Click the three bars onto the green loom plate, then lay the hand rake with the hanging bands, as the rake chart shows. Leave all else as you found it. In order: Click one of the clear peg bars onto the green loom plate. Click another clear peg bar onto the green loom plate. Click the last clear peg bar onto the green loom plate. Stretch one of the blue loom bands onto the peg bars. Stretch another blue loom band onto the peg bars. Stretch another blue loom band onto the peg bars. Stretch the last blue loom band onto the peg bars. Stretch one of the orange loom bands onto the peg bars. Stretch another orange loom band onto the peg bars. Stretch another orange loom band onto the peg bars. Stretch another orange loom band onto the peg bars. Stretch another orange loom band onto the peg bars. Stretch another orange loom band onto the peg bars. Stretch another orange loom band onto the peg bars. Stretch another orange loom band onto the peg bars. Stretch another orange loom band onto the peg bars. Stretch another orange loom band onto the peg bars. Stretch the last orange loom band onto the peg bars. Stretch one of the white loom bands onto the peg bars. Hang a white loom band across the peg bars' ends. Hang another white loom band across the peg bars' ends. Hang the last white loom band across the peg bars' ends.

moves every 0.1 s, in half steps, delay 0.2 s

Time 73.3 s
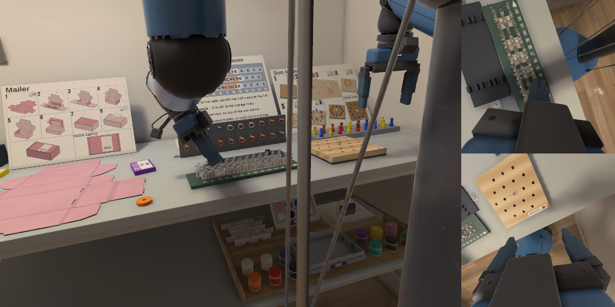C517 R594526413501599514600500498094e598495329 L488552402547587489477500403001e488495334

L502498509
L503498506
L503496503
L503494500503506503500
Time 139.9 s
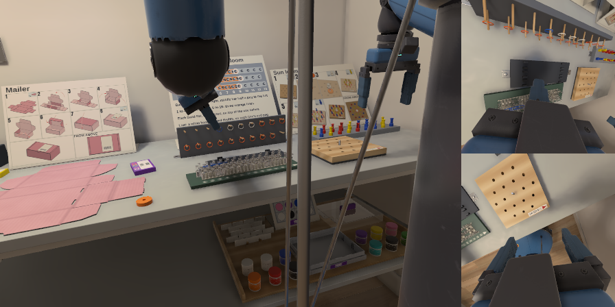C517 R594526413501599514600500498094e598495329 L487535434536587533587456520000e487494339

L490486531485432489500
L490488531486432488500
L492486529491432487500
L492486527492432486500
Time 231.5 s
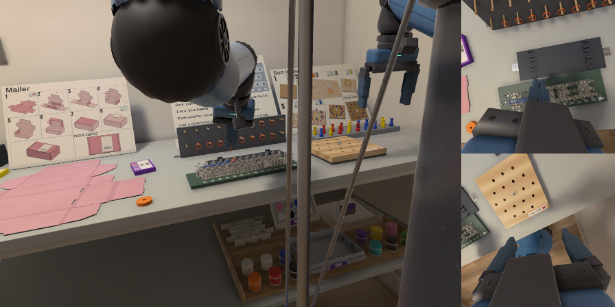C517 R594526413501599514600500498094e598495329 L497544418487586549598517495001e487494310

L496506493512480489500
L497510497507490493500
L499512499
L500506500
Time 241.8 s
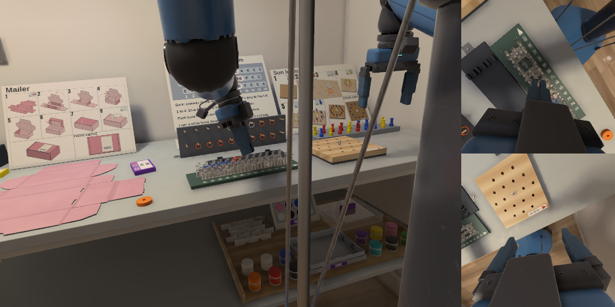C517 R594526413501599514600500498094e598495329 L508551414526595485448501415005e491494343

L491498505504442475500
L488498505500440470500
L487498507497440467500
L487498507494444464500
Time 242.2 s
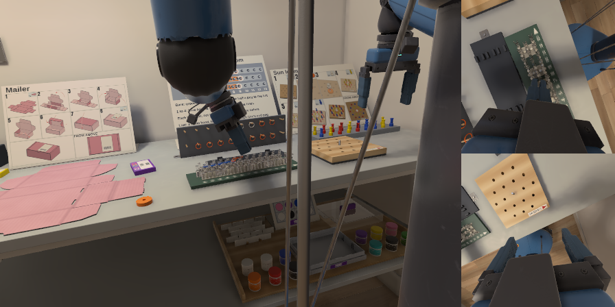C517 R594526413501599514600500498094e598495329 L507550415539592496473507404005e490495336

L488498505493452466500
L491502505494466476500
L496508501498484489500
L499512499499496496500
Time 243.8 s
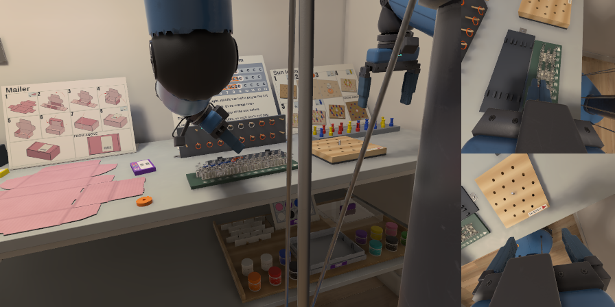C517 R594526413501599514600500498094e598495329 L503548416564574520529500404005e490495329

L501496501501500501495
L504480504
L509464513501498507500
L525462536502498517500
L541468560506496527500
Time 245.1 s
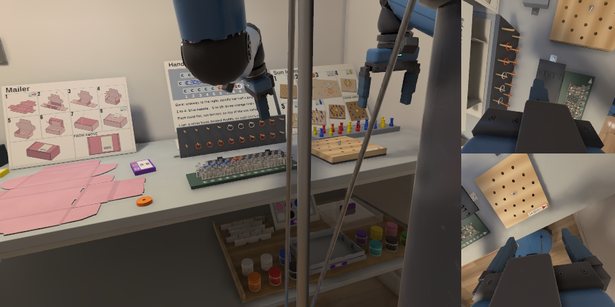C517 R594526413501599514600500498094e598495329 L525533448517593532529526408000e496492350

L548480576507494534500
L541488568507496531500
L526506552506498521500
L508524536504500510500
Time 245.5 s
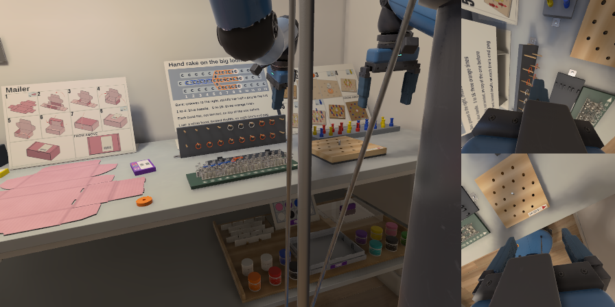C517 R594526413501599514600500498094e598495329 L537528465491592538524539411003e508483368

L495534524
L489534515500500500500
L493520507
L499506501
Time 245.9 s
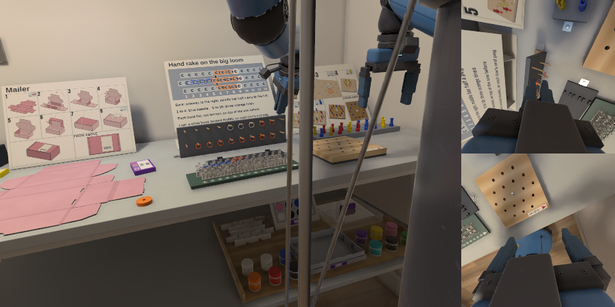C517 R594526413501599514600500498094e598495329 L539534472484590540521542412012e515476376

hold
hold
hold
hold
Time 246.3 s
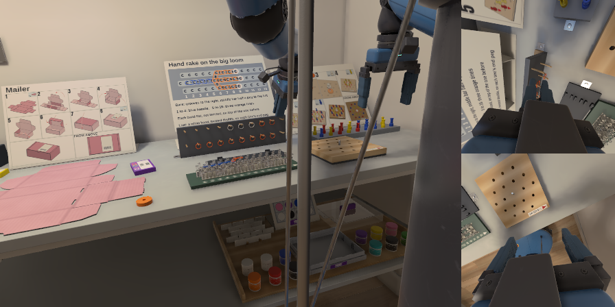C517 R594526413501599514600500498094e598495329 L539535473484590540521542412012e515476377

L498510504
L498518507
L497518508
L498516507
L498514507
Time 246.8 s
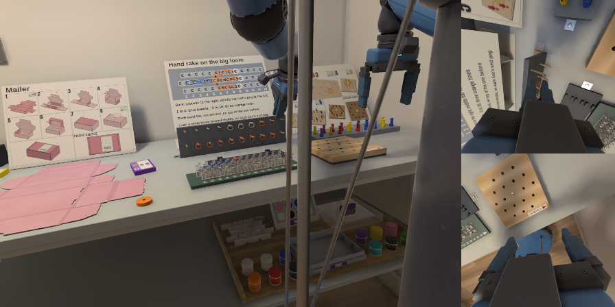C517 R594526413501599514600500498094e598495329 L538538474484590539521542412012e515475378

L498512504
L498510504
L498508504
hold
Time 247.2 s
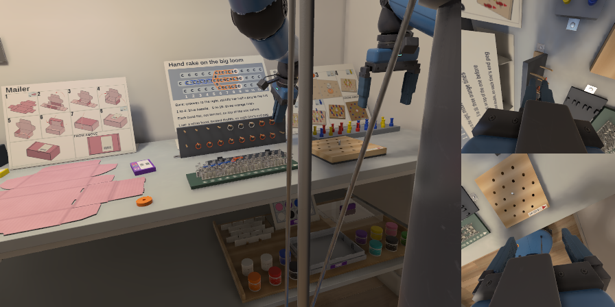C517 R594526413501599514600500498094e598495329 L538541475484590540521542412012e515473380

L497504500
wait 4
L496504498
L494506497
hold
hold
L494506497499500501497
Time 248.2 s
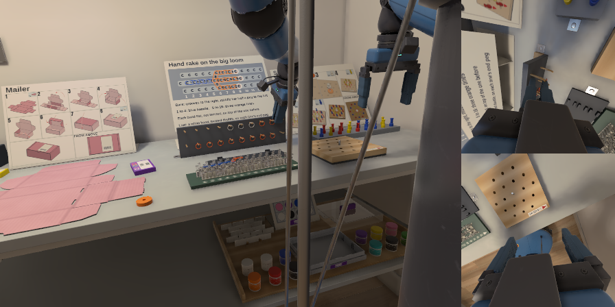C517 R594526413501599514600500498094e598495329 L538542476484590540521543412012e515473381

hold
hold
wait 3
L496504496499498501496
hold
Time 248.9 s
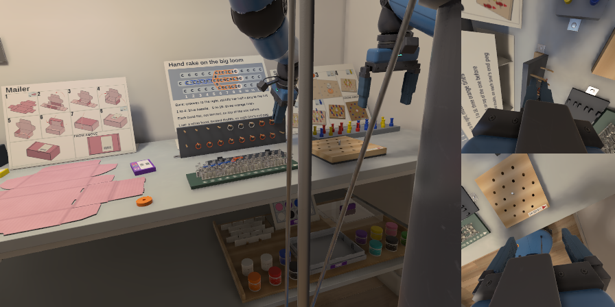C517 R594526413501599514600500498094e598495329 L538542476484590540521543412009e515473381

hold
hold
hold
hold
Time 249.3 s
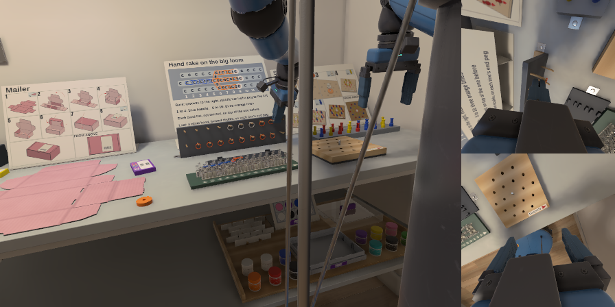C517 R594526413501599514600500498094e598495329 L537542476483590540521543412002e515473381

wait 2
L502494496
L503490492
L506488483
L508490473500502500500
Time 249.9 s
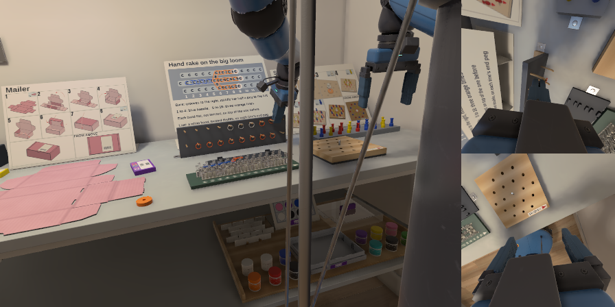C517 R594526413501599514600500498094e598495329 L537542476483590539521542412001e515473381

L510492464496506501500
L509494459490510504500
L503496462483524505500
L499496463476536506500
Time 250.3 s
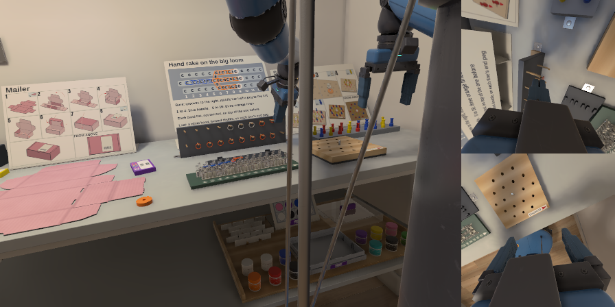C517 R594526413500599514600500498094e598495330 L538541473484591539520542411002e514476377

L494494473474540505500
L497494479474544502500
L495498483473544500500
L495498483475544499500
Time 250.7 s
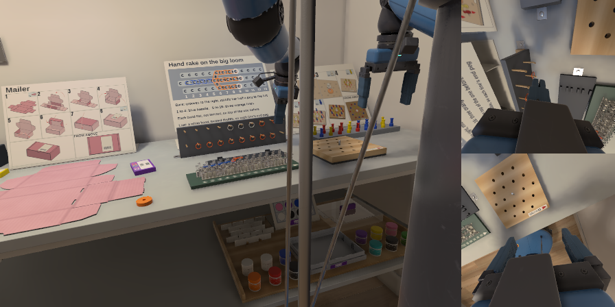C517 R594526413500599514600500498094e598495330 L537542467488595529500529404001e512477377

L492498483476544498500
L491498481476544495500
L488500478480536494500
L487500477486526494500
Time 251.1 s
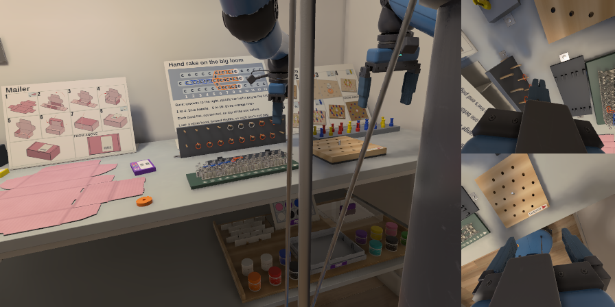C517 R594526413501599514600500498094e598495329 L535541462495599511463508407001e511474381

L485500475492514494500
L484500474495506494500
L484502474496502496500
L485502475497500497500
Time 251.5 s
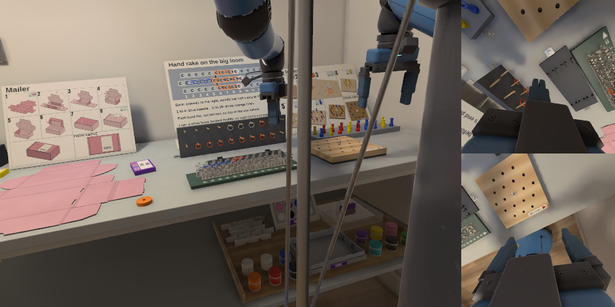C517 R594526413501599514600500498094e598495329 L532541458501600500445501416001e508474382

L485502475497500497500
L484502477497500497500
L484502477497500497500
L484502474497500497500
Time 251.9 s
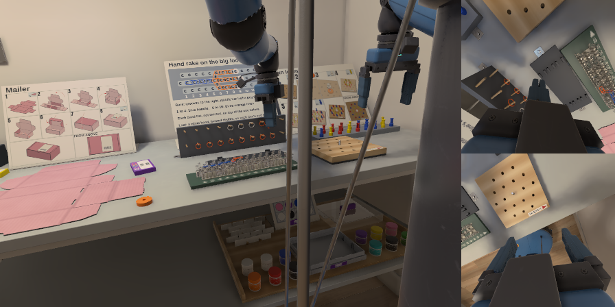C517 R594526413501599514600500498094e598495329 L529542452504600497444500417001e505479377

L485502475497500494500
L484502477
L484502477497500497500
L485502475497500497500
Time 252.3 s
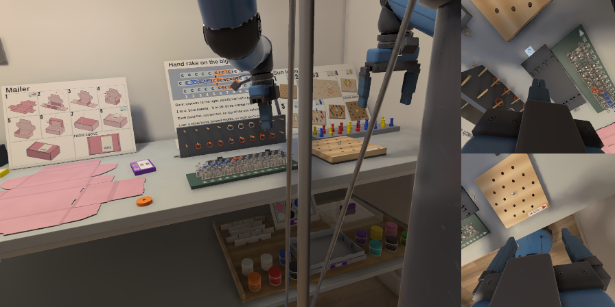C517 R594526413501599514600500498094e598495329 L525542447508600495444500417001e502482372

L485502475496500496500
L484502477
L483502475497500497500
L484502474497500497500
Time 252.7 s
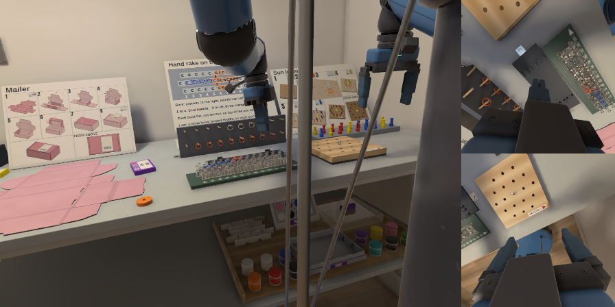C517 R594526413501599514600500498094e598495329 L522543442510599493444500417001e500485367

L485502475497500497500
L484502477496500496500
L484502477496500496500
L485502475499500496500
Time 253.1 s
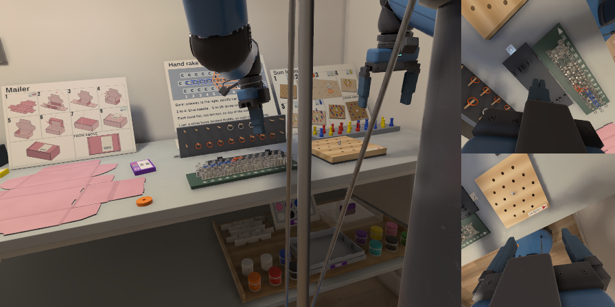C517 R594526413501599514600500498094e598495329 L518543436512599492444500417001e497487362

L485502475499500496500
L484502474497500497500
L483502475497500497500
L484502477497500497500
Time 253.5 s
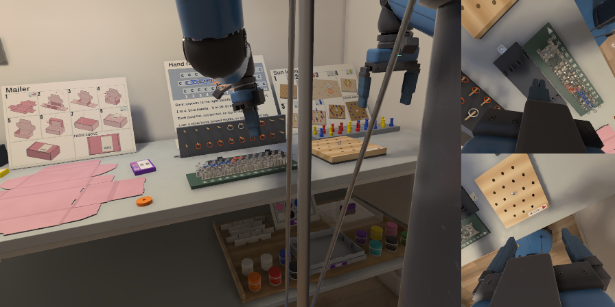C517 R594526413501599514600500498094e598495329 L515544431516598490444500417001e495490358

L485502478496500496500
L485502475
L485502475497498497500
L485502475499492499500
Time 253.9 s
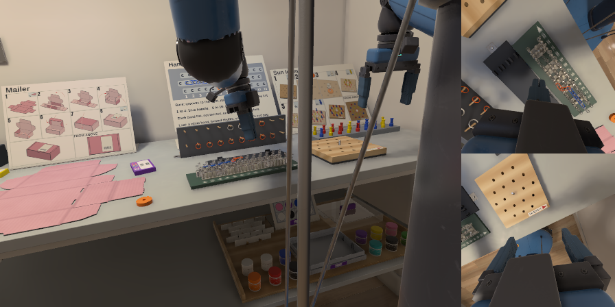C517 R594526413501599514600500498094e598495329 L511544426519597488444500417001e493491353

L487502482500480503500
L492502488504466507500
L496502496505452512500
L497502497507442513500
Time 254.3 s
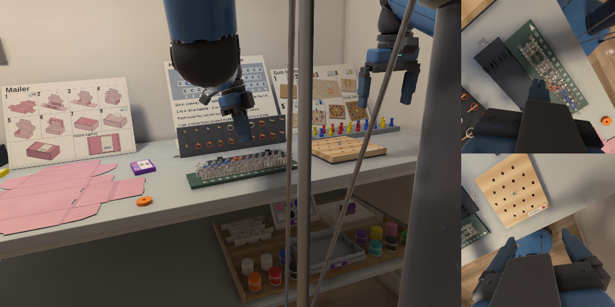C517 R594526413501599514600500498094e598495329 L508545421520597488451500413001e492493348

L499502499511436512500
L497500500512434510500
L496500501512436508500
L494502503515436505500
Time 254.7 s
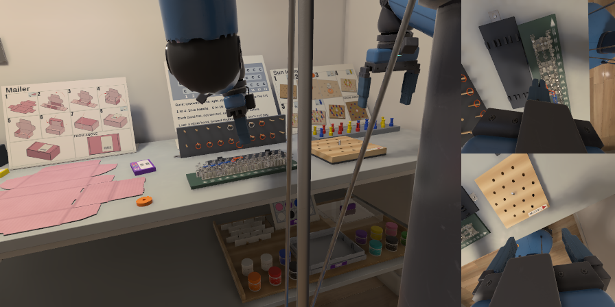C517 R594526413501599514600500498094e598495329 L507545420513599501491503400001e492494340

L493502498515434502500
L492498500518434499500
L493498498519436497500
L493498498520436495500
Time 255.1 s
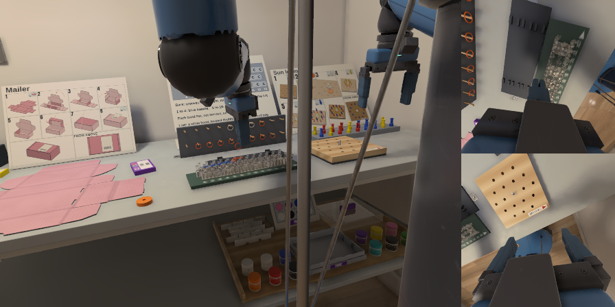C517 R594526413501599514600500498094e598495329 L506546421505598517540514409001e492495332

L492498500522436491500
L490498498523438490500
L489498497523438487500
L489498494526438484500
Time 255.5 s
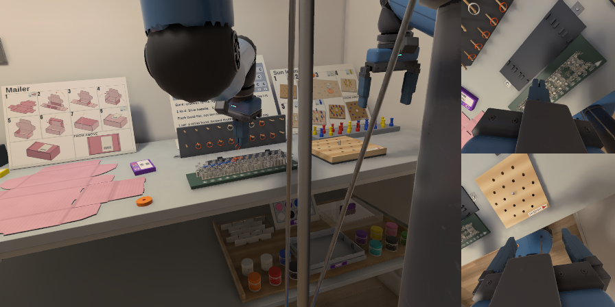C517 R594526413501599514600500498094e598495329 L504545420497595531575522437001e490495323

L488498492528440483500
L488502484526442481500
L489496491528448480500
L493496493525456480500
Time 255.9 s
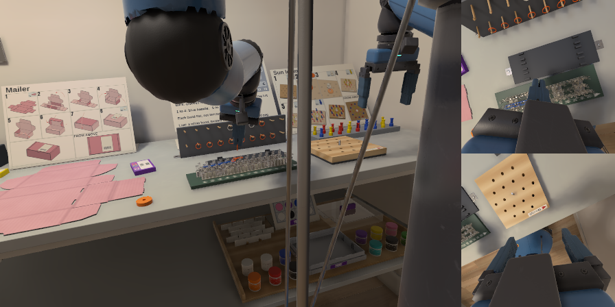C517 R594526413501599514600500498094e598495329 L502545421490588545596520483001e488494315

L493502495520466484500
L496506498513478491500
L499510499506490495500
L499512499
